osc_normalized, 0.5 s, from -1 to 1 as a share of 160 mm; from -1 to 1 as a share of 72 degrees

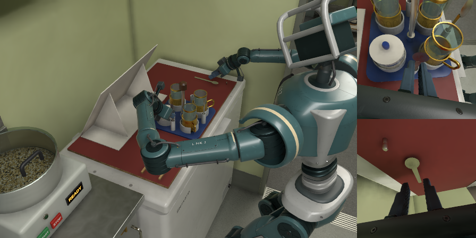R 659 -260 56, 68 20 -71, -29 96 -1, 26. L 527 152 109, 7 -69 -72, -100 -9 -2, 9. Base. Camera -311 915 1007, 56 -54 -63, -70 -72 -1

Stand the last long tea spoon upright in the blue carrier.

[0.062, 0.026, -0.175, 0.009, -0.003, -0.006, 0.53, 0.000, 0.000, 0.000, 0.000, 0.000, 0.000, 0.57, 0.000, 0.000, 0.000]
